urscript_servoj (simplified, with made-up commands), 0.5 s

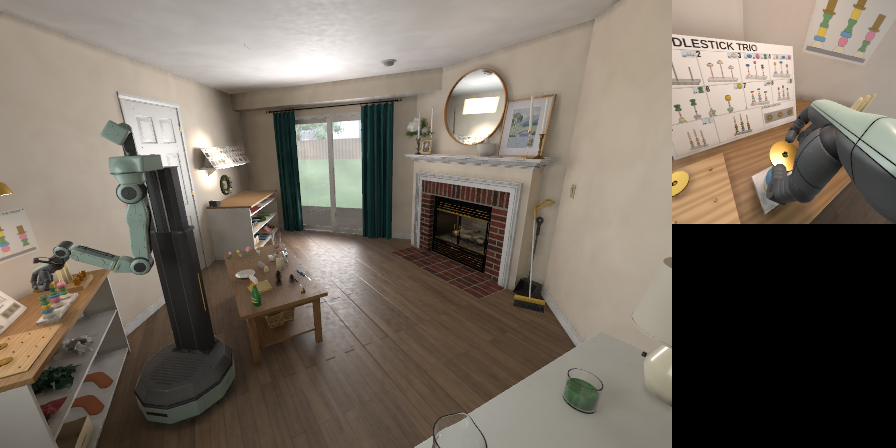R joints 60 0 122 -12 -81 49, 326 -446 174, 37 -9 -93, -25 -97 0, 27, tips 22 24 130, 23 86 131, 8 54 76, -14 51 68. Torso joints 685. Base. Camera 1353 1292 853, -94 -16 -29, -15 99 -4
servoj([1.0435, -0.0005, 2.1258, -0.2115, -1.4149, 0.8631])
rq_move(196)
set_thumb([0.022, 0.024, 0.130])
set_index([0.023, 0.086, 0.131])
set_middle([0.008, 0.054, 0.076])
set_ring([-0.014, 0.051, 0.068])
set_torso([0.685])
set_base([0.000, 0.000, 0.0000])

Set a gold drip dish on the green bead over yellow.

servoj([1.0525, -0.0051, 2.1034, -0.2191, -1.3891, 0.8684])
rq_move(229)
set_thumb([0.023, 0.034, 0.127])
set_index([0.024, 0.076, 0.127])
set_ring([-0.014, 0.051, 0.067])
